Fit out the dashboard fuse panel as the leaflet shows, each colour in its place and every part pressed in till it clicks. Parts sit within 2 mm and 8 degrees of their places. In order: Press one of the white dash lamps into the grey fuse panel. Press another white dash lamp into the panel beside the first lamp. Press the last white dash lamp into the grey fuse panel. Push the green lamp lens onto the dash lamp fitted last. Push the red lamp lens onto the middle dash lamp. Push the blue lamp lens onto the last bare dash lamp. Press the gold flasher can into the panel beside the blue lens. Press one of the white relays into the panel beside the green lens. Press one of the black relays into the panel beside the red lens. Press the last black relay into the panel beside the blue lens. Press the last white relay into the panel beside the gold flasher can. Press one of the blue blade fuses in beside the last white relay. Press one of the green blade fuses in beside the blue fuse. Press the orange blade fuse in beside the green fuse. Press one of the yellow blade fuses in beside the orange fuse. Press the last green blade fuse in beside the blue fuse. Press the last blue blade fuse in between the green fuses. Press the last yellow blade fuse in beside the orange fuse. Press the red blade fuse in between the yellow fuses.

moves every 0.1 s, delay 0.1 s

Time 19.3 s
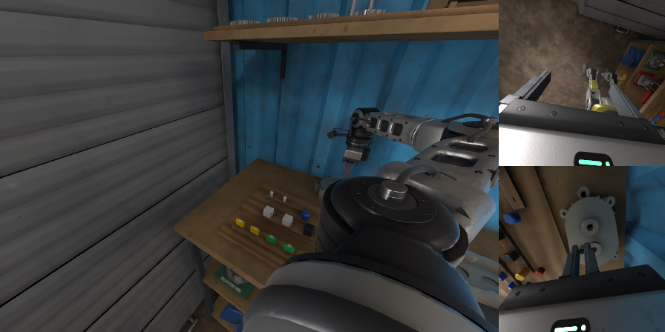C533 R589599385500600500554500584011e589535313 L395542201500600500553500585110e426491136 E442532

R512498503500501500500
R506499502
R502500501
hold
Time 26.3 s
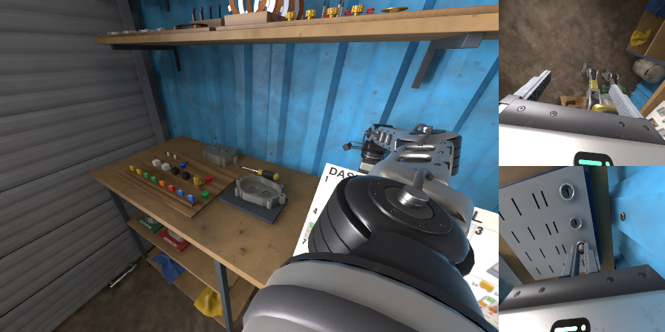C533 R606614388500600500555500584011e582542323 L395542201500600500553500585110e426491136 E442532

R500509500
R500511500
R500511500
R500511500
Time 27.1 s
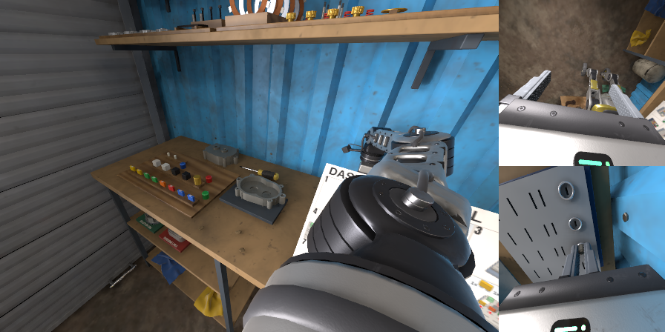C533 R606616388500600500555500584011e581543324 L395542201500600500553500585110e427491136 E442532

hold
hold
R500500500
hold
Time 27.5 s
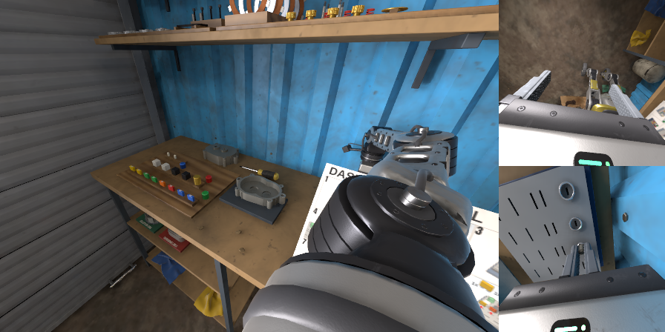C533 R606616388500600500555500584011e581543323 L395542201500600500553500585110e426491136 E442532

R500501500
R500506500
R500511500
R500513500
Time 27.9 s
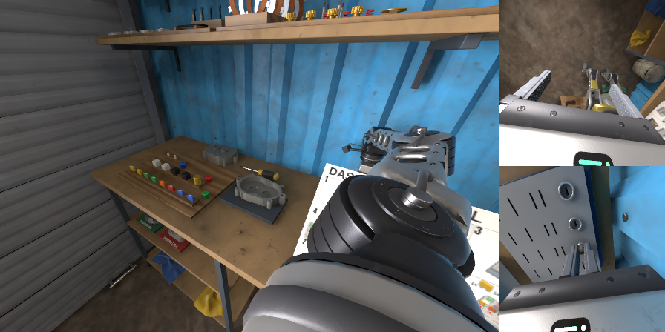C533 R607616389500600500555500584011e581544325 L395543201500600500553500585110e427491137 E442532

R500514500
hold
hold
hold
R500513500
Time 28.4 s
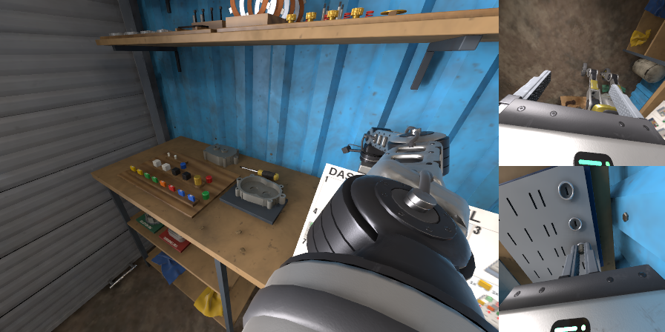C533 R607616389500600500555500584011e580544326 L395543201500600500553500585110e427491137 E442532

R500512500
R500514500
R500517500
R500518501
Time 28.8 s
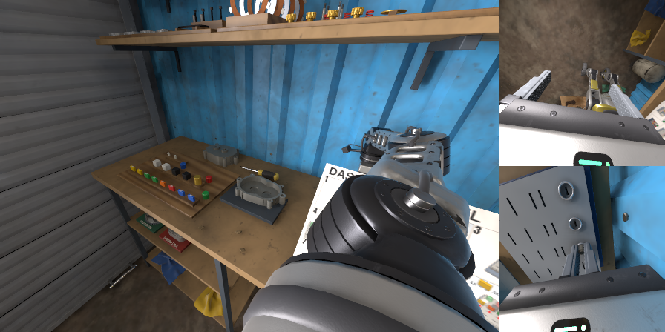C533 R607616389500600500555500584011e580544326 L395543201500600500553499585110e427491137 E442532

hold
hold
R500514500
R500512500
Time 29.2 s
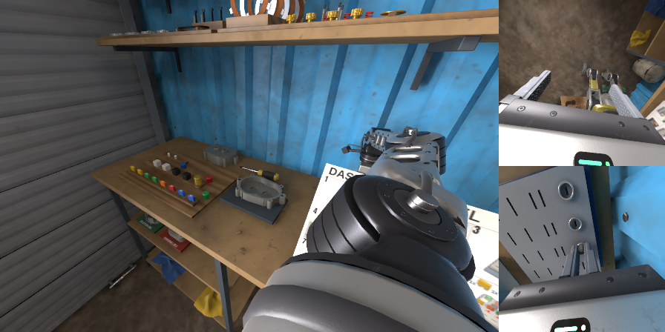C533 R607616389500600500555500584011e580544326 L395543201500600500553499585110e427491137 E442532

R500517500
R500521500
R500522500
hold
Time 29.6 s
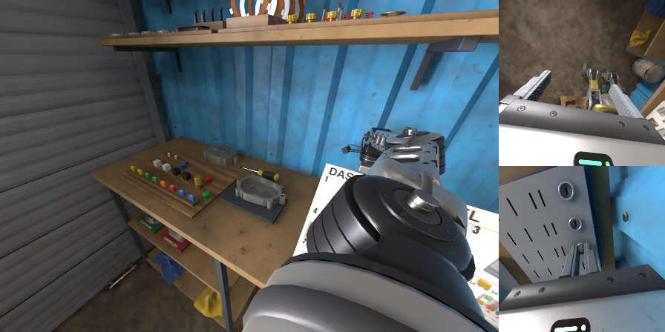C533 R607616390500600500555500584011e579545327 L395543201500600501553499585110e427491138 E442532

hold
R500512500
R500503500
R500500500
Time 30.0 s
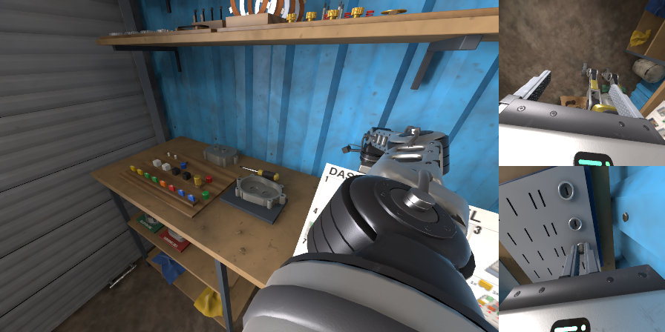C533 R607616389500600500555500584011e580544325 L395543201500600500553500585110e427491137 E442532

hold
hold
hold
R500500500
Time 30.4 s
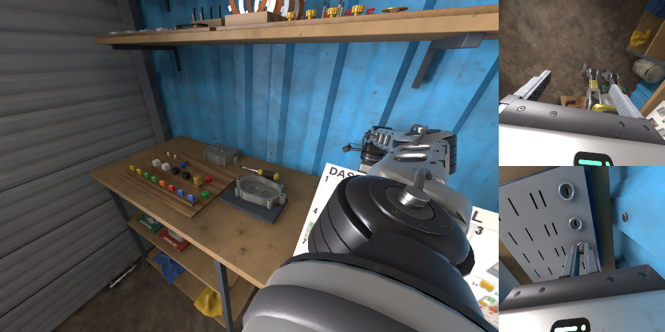C533 R606616388500600500555500584011e581543324 L395542201500600500553500585110e427491136 E442532

R500499500
R500499500
hold
hold
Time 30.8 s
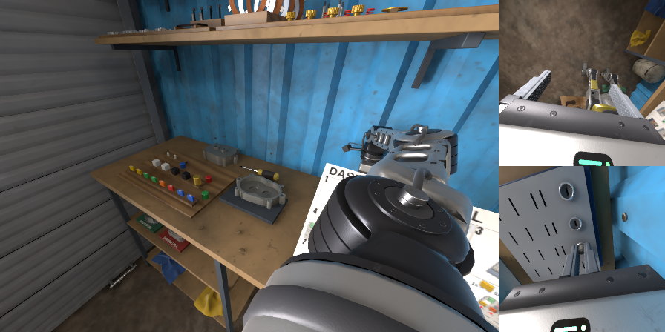C533 R606615388500600500555500584011e581542323 L395542201500600500553500585110e427491136 E442532

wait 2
R500502500
R500503500500500500510
R500502500500500500507
hold
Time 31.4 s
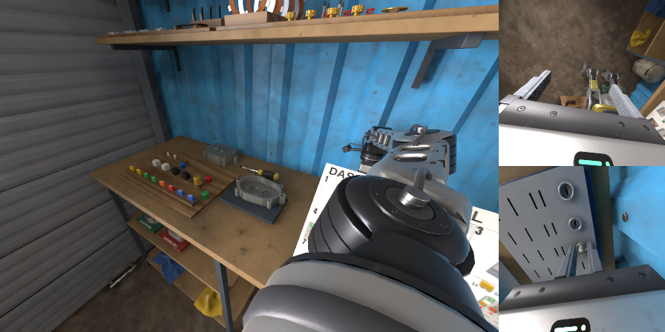C533 R606616388500600500555500584018e581543323 L395542201500600500553500585110e426491136 E442532

hold
R500500500
R500499500
R500497500500500500482
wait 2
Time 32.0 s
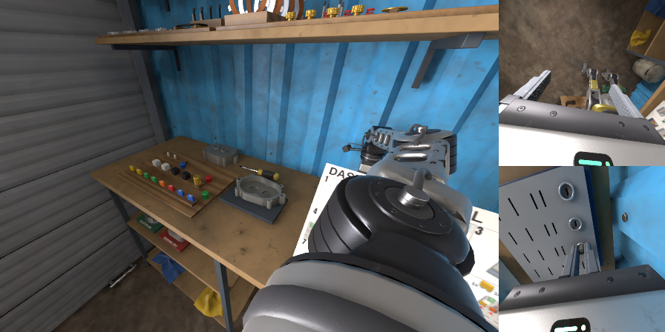C533 R606615388500600500555501584011e581542323 L395542201500600500553500585110e426491136 E442532

hold
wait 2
R500502500
R500504500
R500506500
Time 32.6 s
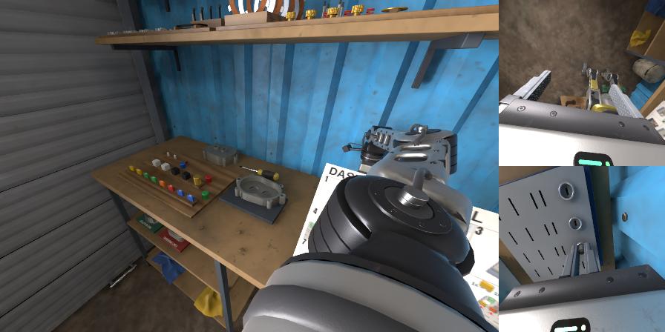C533 R606616388500600500555500584011e581543323 L395542201500600500553500585110e427491136 E442532

R500509500
hold
R500509500
hold
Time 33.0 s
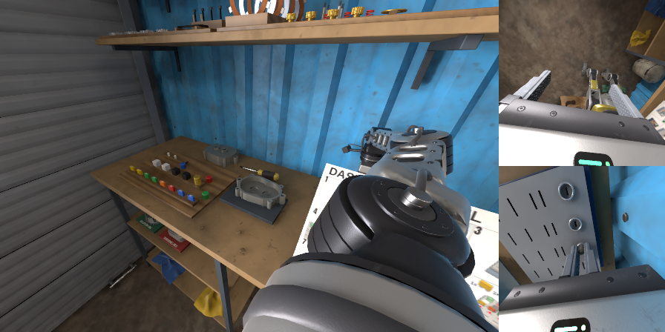C533 R607616389500600500555500584011e580543325 L395543201500600500553500585110e427491137 E442532

hold
R500502500e503503496
R500497500
R500496500
hold
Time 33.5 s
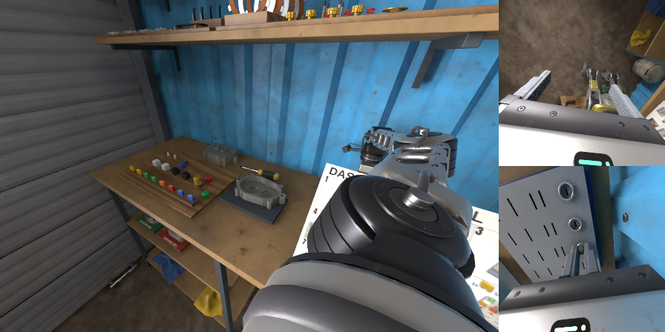C533 R606615388500600500555501584011e581543323 L395542201500600500553500585110e426491136 E442532

hold
hold
hold
R500499500500500500510
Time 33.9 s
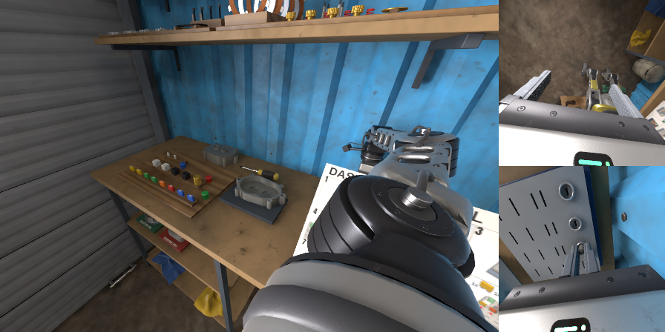C533 R606615388500600500555500584011e581543323 L395542201500600500553500585110e426491136 E442532

R500500500500500500507
R500500500
hold
hold
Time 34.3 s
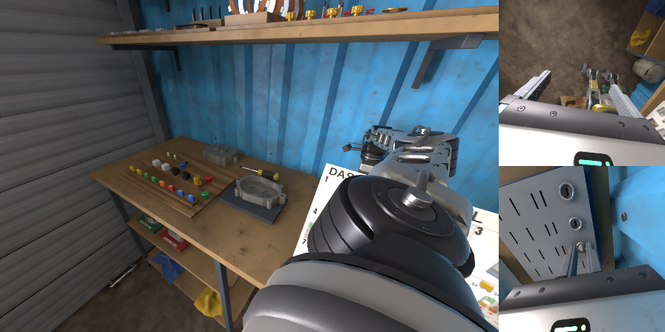C533 R606615388500600500555500584018e581543323 L395542201500600500553500585110e426491136 E442532

R500499500
R500498500500500500482
hold
hold
hold
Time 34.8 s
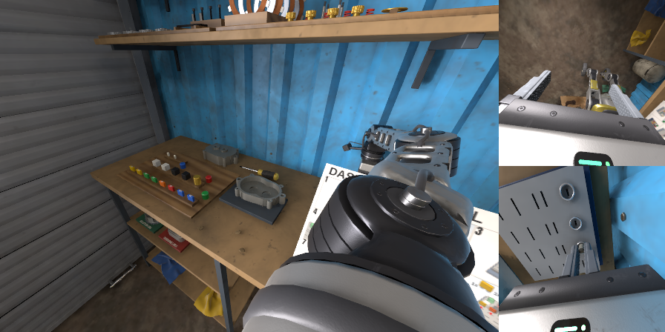C533 R606614388500600500555500584011e581543323 L395542201500600500553500585110e426491136 E442532

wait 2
R500502500
R500504500
R500507500
R500511500
R500512500
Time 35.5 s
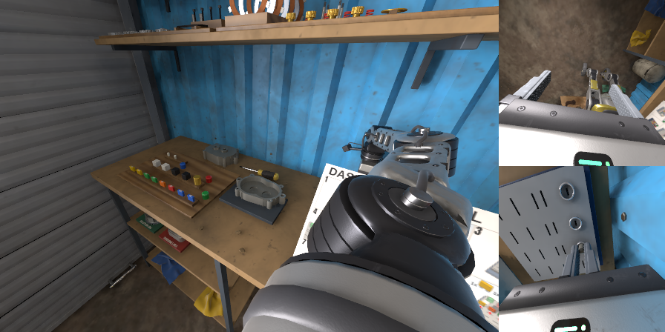C533 R606615389500600500555500584011e581543324 L395543201500600500553500585110e427491137 E442532

R501509500
R501502500
R501497500
R500496500
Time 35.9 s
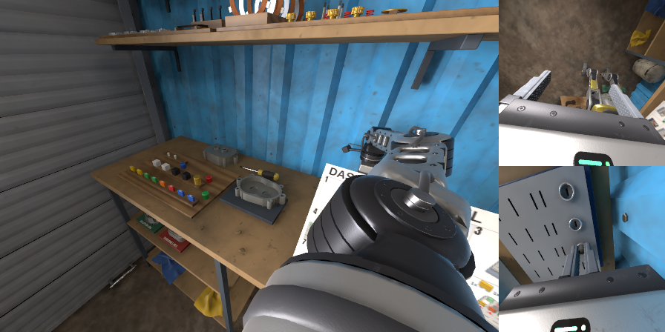C533 R606616388499600499555501584011e581543323 L395542201500600500553500585110e426491136 E442532

hold
hold
hold
R501498500
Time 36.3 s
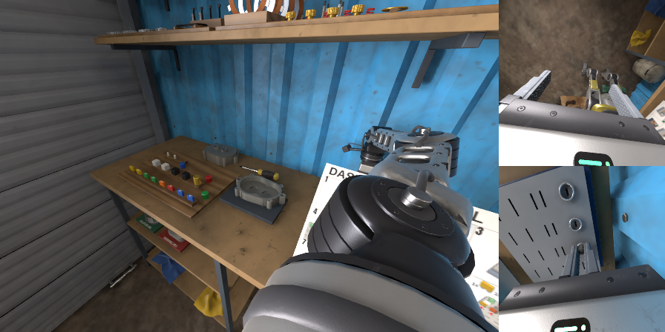C533 R606616388499600500555501584011e581543322 L395542201500600500553500585110e426491136 E442532

R501499500
hold
hold
R500500500500500500510
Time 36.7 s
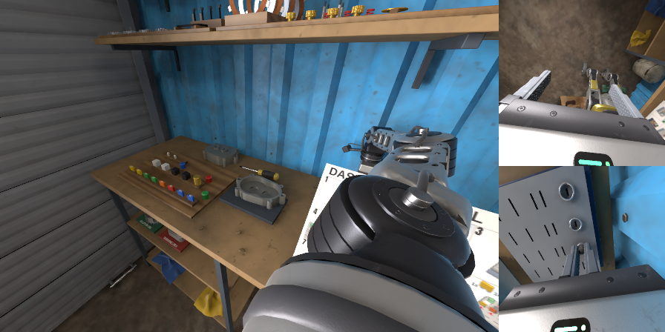C533 R606616388499600500555501584011e581543323 L395542201500600500553500585110e426491136 E442532

R500500500500500499508
R500499500
R501494500500500500500
R500487499
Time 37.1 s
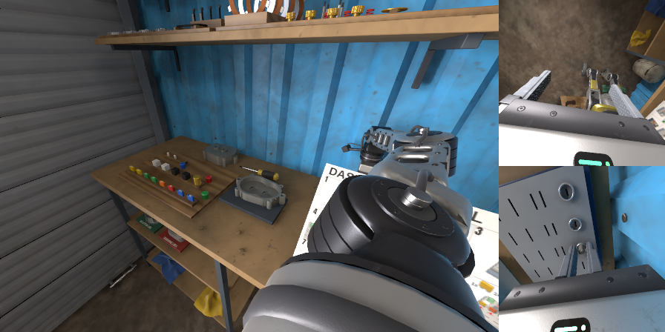C533 R606615388500600500555500584019e581543323 L395542201500600500553500585110e426491136 E442532

R495478498
R487472498500500500505
R472477498
R457485499
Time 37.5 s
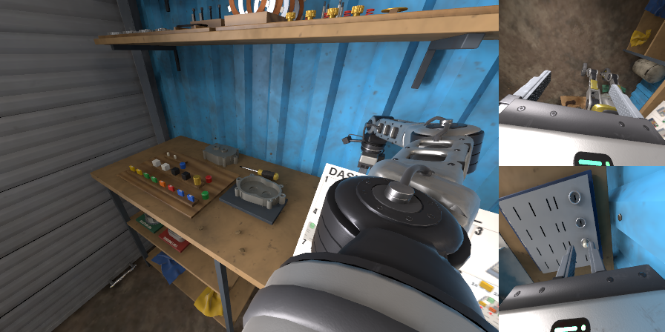C533 R600604388500600500555500584024e585537318 L395542201500600500553500585110e426491136 E442532

R450491501e504495495
R449493503e499499501
R449495506e494499508
R449496507e491499511
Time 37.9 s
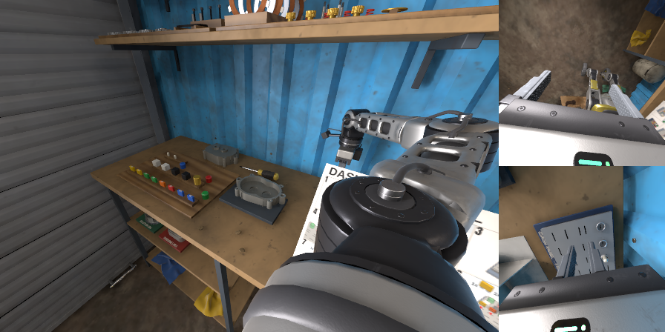C533 R578601389500600500555500584024e585535318 L395542201500600500553500585110e426491136 E442532

R449497507e488500515
R449498507500499501500e486501517
R449498508e484503518
R449498508
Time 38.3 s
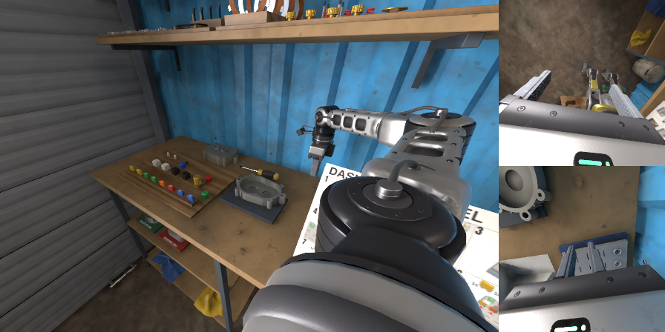C533 R559600392500600500554500584024e581535323 L395542201500600500553500585110e426491136 E442532

R449498508500500500500
R449498508
R449499508
R450499507
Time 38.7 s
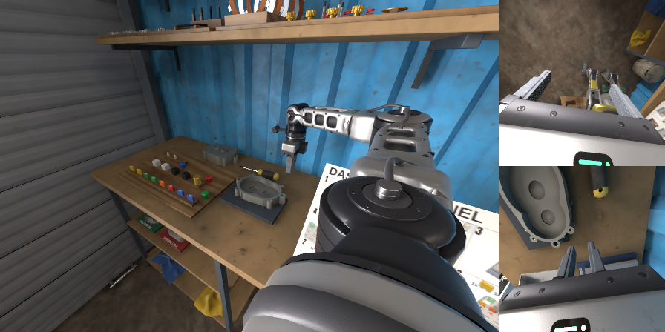C533 R533599396500600500554500584024e569536334 L395542201500600500553500585110e426491136 E442532

R450500507
R449500507
R449500508
R451499507
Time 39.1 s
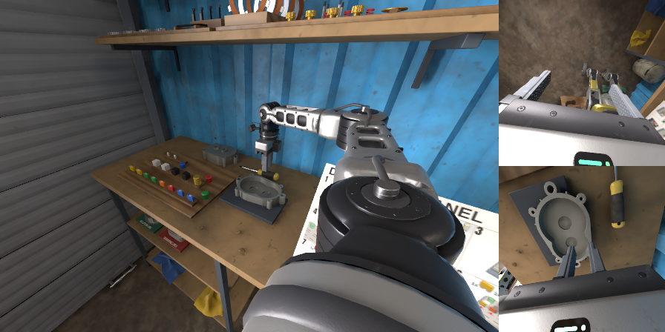C533 R514599399500600500554500584024e558538340 L395542201500600500553500585110e426491136 E442532

R460499505500499500500
R471500504
R480500503
R486500502
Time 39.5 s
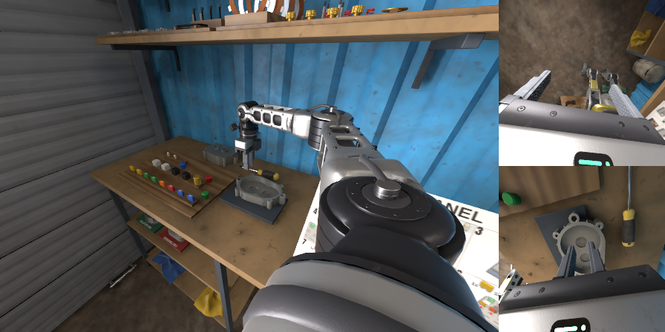C533 R497599401500600499553501585024e542540346 L395542201500600500553500585110e427491136 E442532

R493500501
R498500501
hold
hold
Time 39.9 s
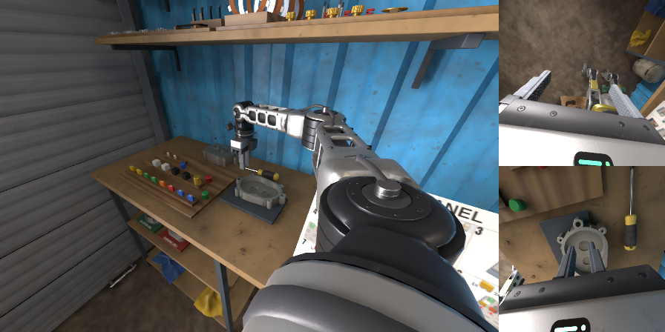C533 R495599402500600499553500585024e541540346 L395542201500600500553500585110e426491136 E442532

B501500500
B505500500
B513500500
B522500500
B531500500
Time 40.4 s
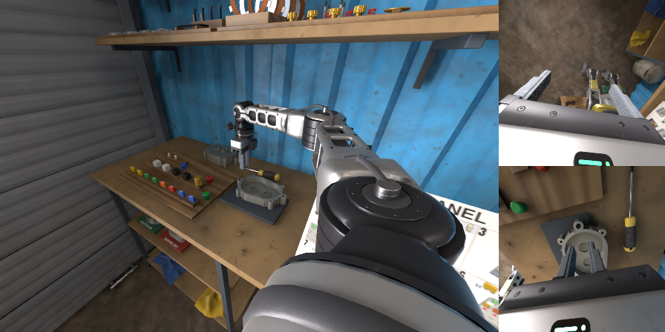C533 R495599402500600500553500585024e540540346 L395542201500600500553500585110e426491136 E442532

B540500500
B547500500
B553500500
B558500501
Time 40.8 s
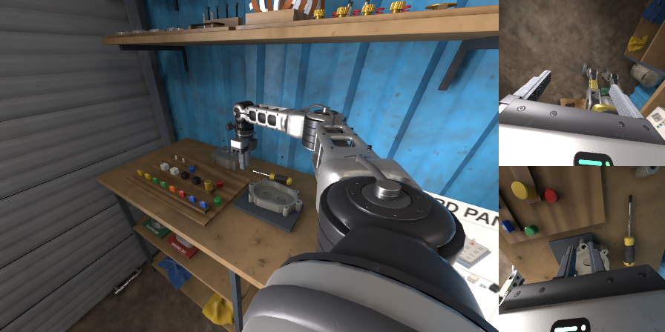C533 R495599402500600500553500585024e538540348 L395542201500600500553500585110e424491138 E442532

B563500501
B566500500
B568500500
B569500500
